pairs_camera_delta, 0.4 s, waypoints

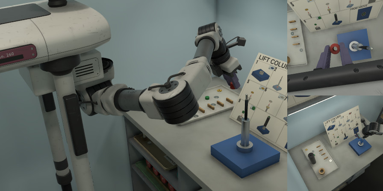R 313 -43 1312, 47 67 58, 49 35 -80, 23. Base. Camera 819, -8 -90 -43

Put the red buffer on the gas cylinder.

position x=+7 y=+17 z=-90 rotation rx=-0.1 ry=+3.5 rz=+1.9 grip=-3
